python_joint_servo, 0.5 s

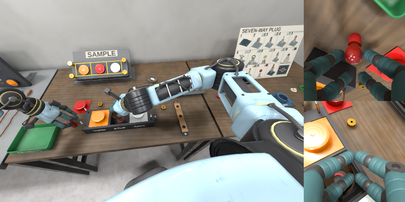R joints 77 38 -92 129 36 -70 144, 451 -5 96, 59 33 -73, 64 -75 18, 0, tips 18 -6 130, 19 7 130, -19 8 131, -19 -7 131. L joints 83 58 -92 98 -81 68 55, 502 210 54, 6 -34 -94, 95 31 -6, 24, tips 19 19 131, 19 -21 131, -19 -10 131, -19 13 131. Torso joints 688. Base. Camera 121 -29 530, 54 -24 -80, -41 -91 0
right.servo_j([1.338, 0.667, -1.604, 2.254, 0.622, -1.228, 2.520])
right.gripper.move(0.000)
right.move_thumb(0.018, -0.006, 0.130)
right.move_index(0.019, 0.007, 0.130)
right.move_middle(-0.019, 0.008, 0.131)
right.move_ring(-0.019, -0.007, 0.131)
left.servo_j([1.444, 1.018, -1.603, 1.703, -1.413, 1.181, 0.959])
left.gripper.move(0.024)
left.move_thumb(0.019, 0.019, 0.131)
left.move_index(0.019, -0.021, 0.131)
left.move_middle(-0.019, -0.010, 0.131)
left.move_ring(-0.019, 0.013, 0.131)
torso.move(0.688)
base.move(0.000, 0.000, 0.000)

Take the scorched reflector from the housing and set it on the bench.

right.servo_j([1.392, 0.671, -1.569, 2.252, 0.706, -1.240, 2.493])
right.move_thumb(0.018, -0.005, 0.130)
right.move_index(0.019, 0.004, 0.129)
right.move_middle(-0.019, 0.003, 0.129)
right.move_ring(-0.019, -0.002, 0.128)
left.gripper.move(0.000)
left.move_thumb(0.019, 0.003, 0.125)
left.move_index(0.019, 0.002, 0.121)
left.move_middle(-0.019, 0.014, 0.118)
left.move_ring(-0.019, -0.013, 0.118)
